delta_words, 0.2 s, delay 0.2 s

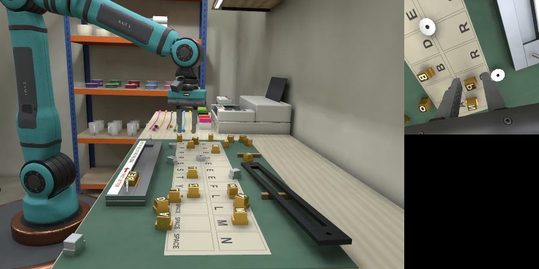R -42 185 885, 0 100 -1, -100 0 10, 32. Camera 263, 1 22 98, 100 -3 0

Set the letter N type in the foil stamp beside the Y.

R right 26 down 12 away 82 tipaway 1 cw 2
